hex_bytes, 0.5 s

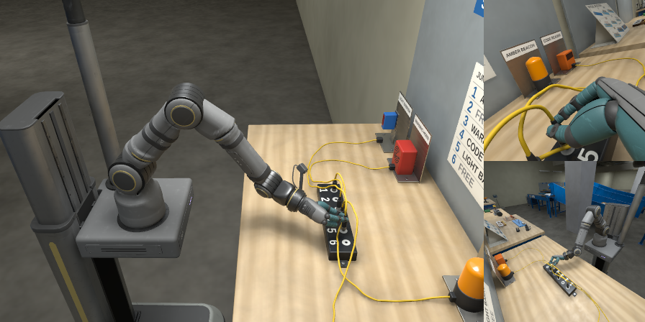R 238 698 769, 90 42 13, 16 -5 -99, 0, tips 14 29 105, 15 45 106, 6 38 54. Base. Camera 773, -2 55 83, 100 4 0

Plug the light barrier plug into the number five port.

78E7E283A800800800FFF7FB8837B98147787B58008007F4800800800
